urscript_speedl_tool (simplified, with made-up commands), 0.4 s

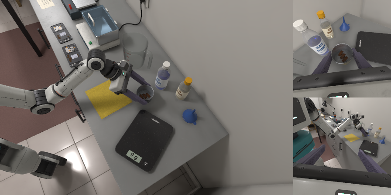R -241 531 -101, 0 41 91, 99 10 -5, 128. L 55 716 380, 72 68 -13, -18 1 -98, 73. Camera 1636, 8 89 45, 100 -8 0

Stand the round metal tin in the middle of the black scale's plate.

right: speedl(in_tool([0.000, 0.000, 0.000, 0.00, 0.00, 0.00]), a=5)
right: rq_move(0)
left: speedl(in_tool([0.051, 0.205, 0.036, -0.39, -0.02, 0.36]), a=5)
left: rq_move(122)
